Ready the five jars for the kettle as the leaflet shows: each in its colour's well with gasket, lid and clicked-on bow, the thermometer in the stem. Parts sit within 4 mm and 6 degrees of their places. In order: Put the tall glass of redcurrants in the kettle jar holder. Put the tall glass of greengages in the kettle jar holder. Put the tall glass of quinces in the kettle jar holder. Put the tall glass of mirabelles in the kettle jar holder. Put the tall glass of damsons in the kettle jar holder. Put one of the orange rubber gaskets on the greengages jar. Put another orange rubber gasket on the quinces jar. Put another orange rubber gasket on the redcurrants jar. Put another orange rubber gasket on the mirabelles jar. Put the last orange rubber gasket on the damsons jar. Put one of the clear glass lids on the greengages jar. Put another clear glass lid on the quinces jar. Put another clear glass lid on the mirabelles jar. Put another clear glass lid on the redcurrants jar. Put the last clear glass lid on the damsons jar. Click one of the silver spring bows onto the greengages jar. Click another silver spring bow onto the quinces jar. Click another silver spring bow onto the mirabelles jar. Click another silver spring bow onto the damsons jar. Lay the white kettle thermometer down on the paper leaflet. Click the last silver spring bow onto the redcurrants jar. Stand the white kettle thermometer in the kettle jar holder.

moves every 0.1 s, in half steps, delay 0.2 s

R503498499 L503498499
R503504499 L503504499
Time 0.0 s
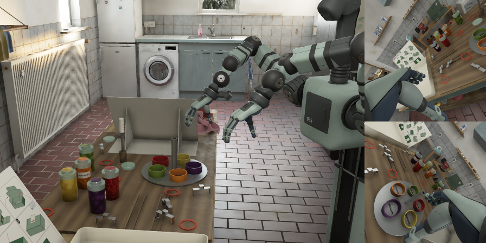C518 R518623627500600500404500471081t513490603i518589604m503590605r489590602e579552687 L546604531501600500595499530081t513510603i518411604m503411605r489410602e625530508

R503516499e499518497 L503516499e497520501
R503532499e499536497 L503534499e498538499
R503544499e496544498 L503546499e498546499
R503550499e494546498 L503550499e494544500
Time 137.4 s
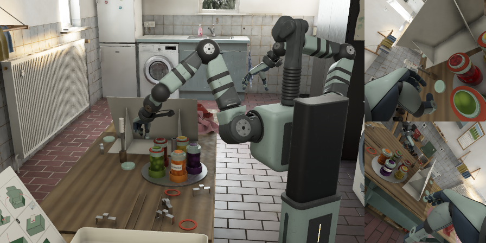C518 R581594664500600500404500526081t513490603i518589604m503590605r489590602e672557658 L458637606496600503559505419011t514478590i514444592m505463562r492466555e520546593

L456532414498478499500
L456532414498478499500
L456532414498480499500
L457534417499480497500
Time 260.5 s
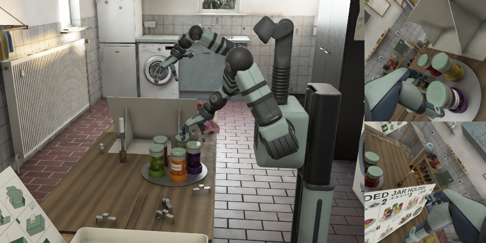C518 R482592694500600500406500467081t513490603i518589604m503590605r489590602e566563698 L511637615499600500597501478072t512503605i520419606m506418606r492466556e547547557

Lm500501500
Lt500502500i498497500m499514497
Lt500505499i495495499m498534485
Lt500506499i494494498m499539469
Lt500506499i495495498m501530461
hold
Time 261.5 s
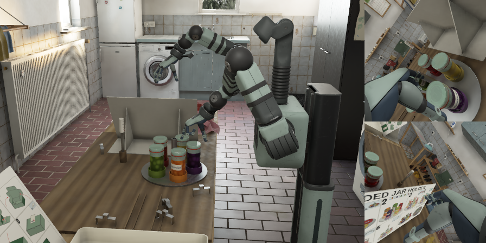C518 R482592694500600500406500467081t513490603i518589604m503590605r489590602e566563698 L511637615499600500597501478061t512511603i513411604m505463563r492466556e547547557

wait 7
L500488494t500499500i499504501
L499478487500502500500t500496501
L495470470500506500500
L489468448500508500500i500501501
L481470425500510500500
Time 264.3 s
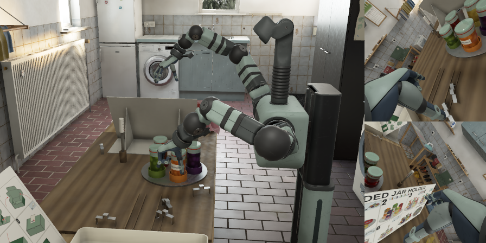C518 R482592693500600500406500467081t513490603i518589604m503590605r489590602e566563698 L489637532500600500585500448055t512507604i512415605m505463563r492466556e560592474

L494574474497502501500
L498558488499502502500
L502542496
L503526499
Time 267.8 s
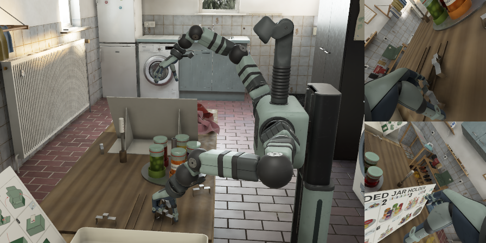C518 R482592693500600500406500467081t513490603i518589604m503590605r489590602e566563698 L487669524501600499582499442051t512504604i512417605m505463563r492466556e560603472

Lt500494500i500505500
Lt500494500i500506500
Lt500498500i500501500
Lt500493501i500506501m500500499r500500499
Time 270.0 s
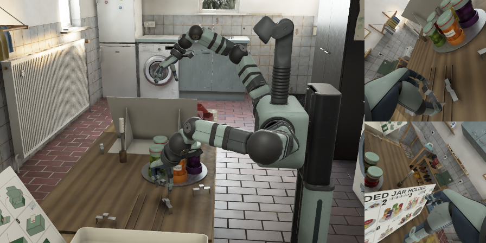C518 R482592693500600500406500467081t513490603i518589604m503590605r489590602e566563698 L484645541500600499564499423040t512495605i513424605m505462553r492465548e550584481

L488458597501534498500
L488462597503534499500
L487466599502532501500
L489468599502532501500
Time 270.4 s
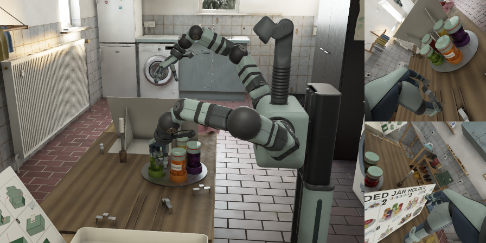C518 R482592693500600500406500467081t513490603i518589604m503590605r489590602e566563698 L481636562501600498542498409040t512495605i513424605m505462553r492464547e538575495

L489470599500532500500
L489474599500534500500
L486480600502534501500
L487490592502532501500
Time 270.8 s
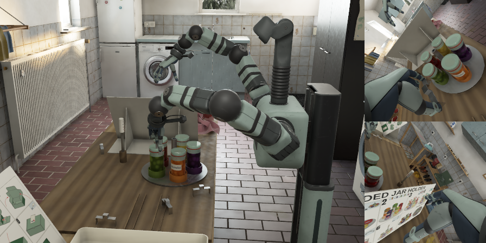C518 R482592694500600500406500467081t513490603i518589604m503590605r489590602e566563698 L477629584501600498519498402040t512495605i513424605m505462553r492464547e527569514

L491504579502528501500
L494514556502520501500
L496522531500512500500
L500522511500508500500
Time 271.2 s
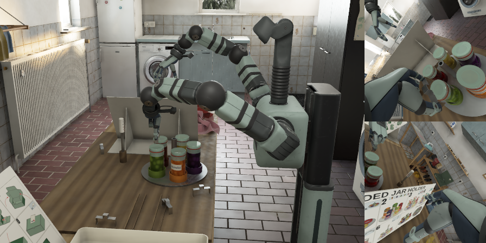C518 R482592694500600500406500467081t513490603i518589604m503590605r489590602e566563698 L474628604501600499495499400040t512495605i513424605m505462553r492464547e521570531

L502514501501504503500
L501506498
hold
L503500499
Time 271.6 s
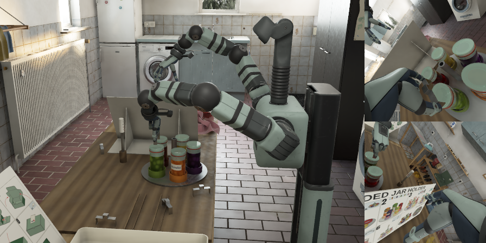C518 R482592694500600500406500467081t513490603i518589604m503590605r489590602e566563698 L474632607500600499490499400040t512495605i513424605m505462553r492464547e519572533

hold
hold
hold
L502498496
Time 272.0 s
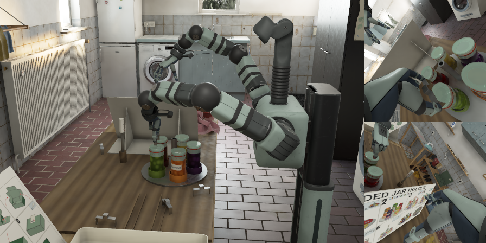C518 R482592694500600500406500467081t513490603i518589604m503590605r489590602e566563698 L474633607500600499490499400040t512495605i513424605m505462553r492464547e519572533

L502498494
hold
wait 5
L502506496499500497500
L502514496498498495500
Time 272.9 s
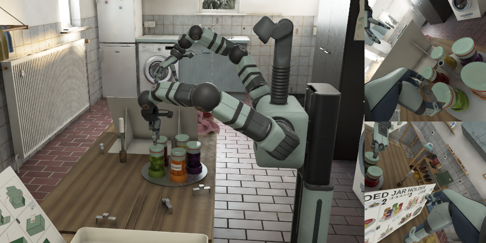C518 R482592694500600500406500467081t513490603i518589604m503590605r489590602e566563698 L474633606500600499491499400040t512495605i513424605m505462553r492464547e519572533

L502518496
L502518496499498497500
L502516496
L503510499
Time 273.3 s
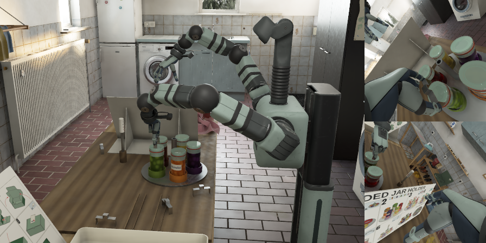C518 R482592694500600500406500467081t513490603i518589604m503590605r489590602e566563698 L474636606503600497492498400040t512495605i513424605m505462553r492464547e518573534

L503504499
hold
hold
L502502496
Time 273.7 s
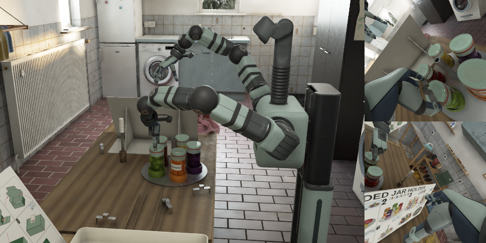C518 R482592694500600500406500467081t513490603i518589604m503590605r489590602e566563698 L474638606503600497492498400040t512495605i513424605m505462553r492464547e518574534

L502506496
L501510498
L501512498e490514502
L503514499t503468495e491516501
L503516497
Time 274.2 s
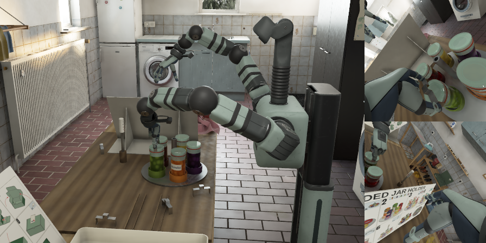C518 R482592694500600500406500467081t513490603i518589604m503590605r489590602e566563698 L474640606503600497492498400040t512495605i513424605m505462553r492464547e517575534

L503516497
L502516496
L502518496
L502524496
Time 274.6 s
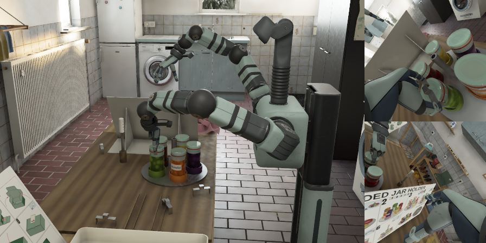C518 R482592694500600500406500467081t513490603i518589604m503590605r489590602e566563698 L474643606503600498492498400040t513495605i513424605m505462553r492464547e516577533

L502528496
L502528496
hold
hold
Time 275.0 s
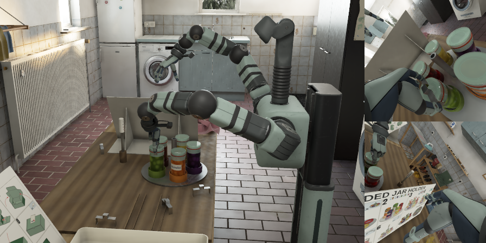C518 R482592694500600500406500467081t513490603i518589604m503590605r489590602e566563698 L474643606502600499492499400040t513495605i512424605m505462553r492464547e515578533

L502514496
L502504496
L502496496
L504488495
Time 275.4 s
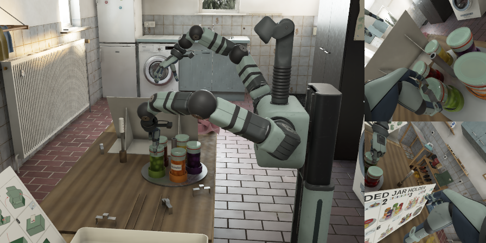C518 R482593694500600500406500467081t513490603i518589604m503590605r489590602e566563698 L474643606503600498492498400040t513495605i513424605m505462553r492464547e516577534

L504486495
L503484497
hold
hold
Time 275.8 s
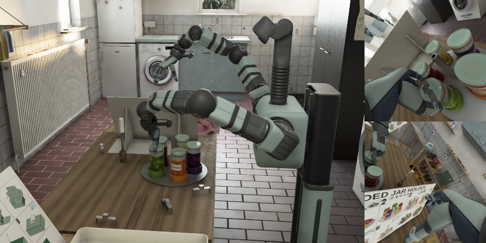C518 R482592694500600500406500467081t513490603i518589604m503590605r489590602e566563698 L473642606504600497492498400040t513495605i513424605m505462553r492464547e516576533

hold
hold
L503498499
L503502499
L503506499
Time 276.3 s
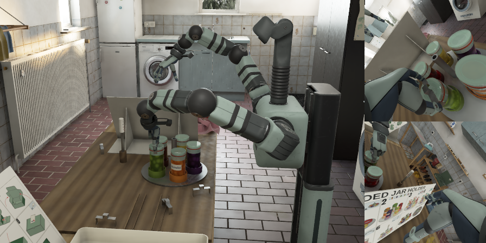C518 R482592694500600500406500467081t513490603i518589604m503590605r489590602e566563698 L473641606503600497492498400040t513496605i513424605m505462553r492464547e516576533

L501506498
hold
hold
Lt501475497i502525498
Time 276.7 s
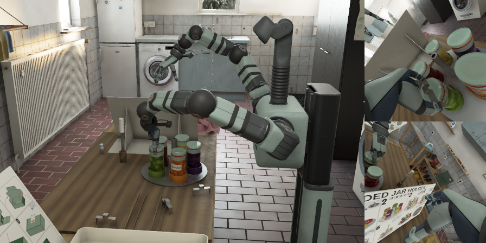C518 R482592694500600500406500467081t513490603i518589604m503590605r489590602e566563698 L473643606503600497492498400040t513496605i513424605m505462553r492464547e516577534

Lt500491500i500509500
Lt500501500i500499500
hold
Li500499500
Lt500500501
Lt500502500i500497500
Lt500507500i500493500m500501503r500501502
Lt499510499i500493500m500500505r500501504
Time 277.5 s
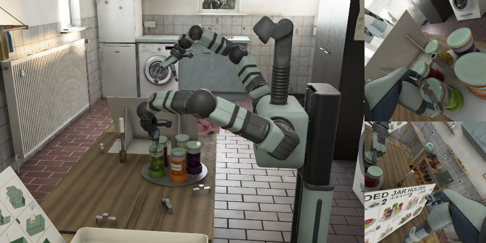C518 R482592694500600500406500467081t513490603i518589604m503590605r489590602e566563698 L473643606503600497492498400044t513499605i513422605m505462553r492464547e516577534

Lt499507499i500497500m500500505r500501504
Lt499502500m500500505r500501505
L503488497t500499500m500501504r500501504
L503474497m500501504r500501504
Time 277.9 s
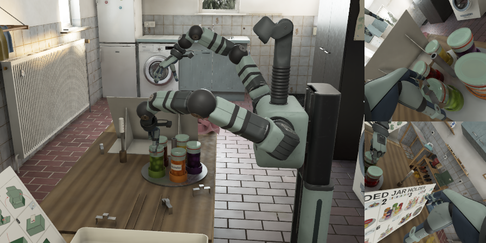C518 R482592694500600500406500467081t513490603i518589604m503590605r489590602e566563698 L473643606503600497492498400056t513508604i513415605m505462558r492465550e516577534

L503454497500504500500
L509440495500510500500
L520436482499520502500
L532442470501530503500
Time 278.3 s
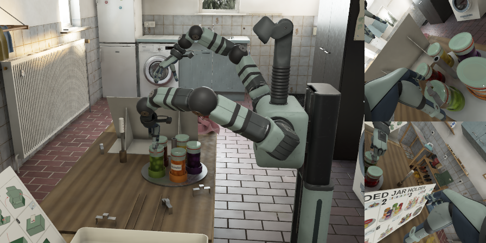C518 R482592694500600500406500467081t513490603i518589604m503590605r489590602e566563698 L474636606503600497490498401055t513507604i513415605m505464562r492466555e518573534

L541462463502536501500
L545482460500536500500
L547494459500536500500
L548502457500538500500
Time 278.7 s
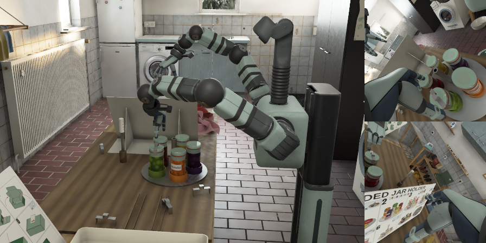C518 R482592694500600500406500467081t513490603i518589604m503590605r489590602e566563698 L481625600501600497467498406055t513507604i513415605m505464562r492466555e523567530

L551510456501536498500
L552514454501536498500
L552518454502536501500
L552520454502536501500e512492481
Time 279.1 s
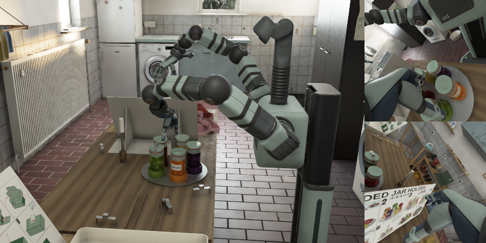C518 R482592694500600500406500467081t513490603i518589604m503590605r489590602e566563698 L491627591501600498442499418055t513507604i513415605m505464562r492466555e527563525

L552524454500536500500e512492486
L552528454500536500500
L552534454501536498500
L551540456501536498500
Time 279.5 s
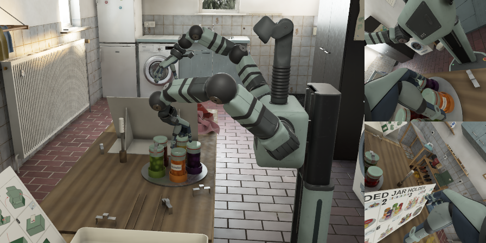C518 R482592694500600500406500467081t513490603i518589604m503590605r489590602e566563698 L502632581500600499422499437055t513507604i513415605m505464562r492466555e531561521

L551552456500536500500
L547564459500536500500
L537570468500528500500
L524570478500520500500
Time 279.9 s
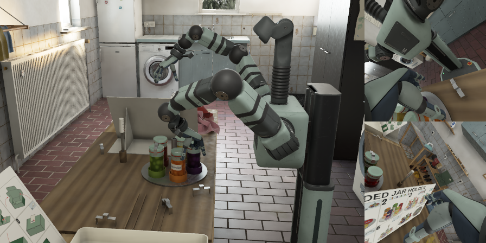C518 R482592694500600500406500467081t513490603i518589604m503590605r489590602e566563698 L513642572500600500408500461055t513507604i513415605m505464562r492466555e534558522

L514558486500512500500e474520515
L507540494500506500500
L505524498
L503514497
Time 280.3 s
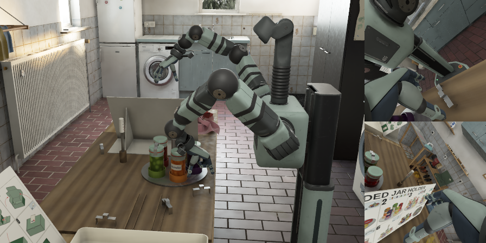C518 R482592694500600500406500467081t513490603i518589604m503590605r489590602e566563698 L518656568501600500403501474055t513507604i513415605m505464562r492466555e529561526

L503506499
hold
hold
hold
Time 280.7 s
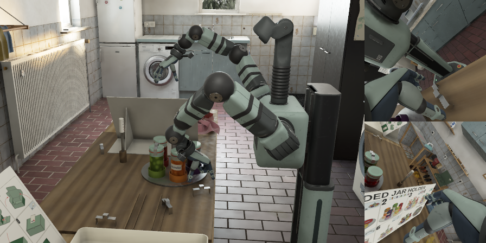C518 R482592694500600500406500467081t513490603i518589604m503590605r489590602e566563698 L518659568501600500403501475055t513507604i513415605m505464562r492466555e528562526

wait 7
L502510501
L502522501502502501500
L503530499
L503534499
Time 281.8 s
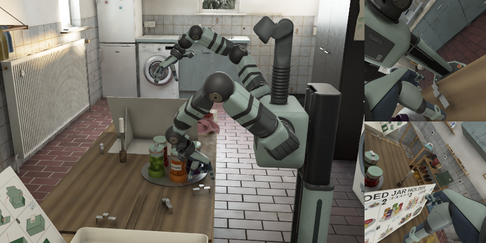C518 R482592694500600500406500467081t513490603i518589604m503590605r489590602e566563698 L518660568500600500403500475055t513507604i513415605m505464562r492466555e527563527

L503532499
L501524498
L501516498
L503510499
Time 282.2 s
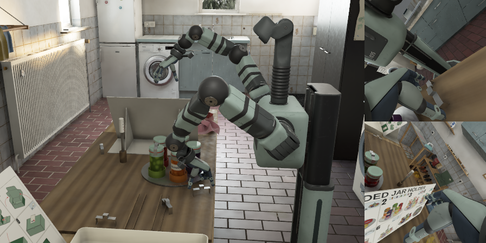C518 R482592694500600500406500467081t513490603i518589604m503590605r489590602e566563698 L518667568500600500403501476055t513507604i513415605m505464562r492466555e523567529

hold
hold
hold
Lt500495500i500503500
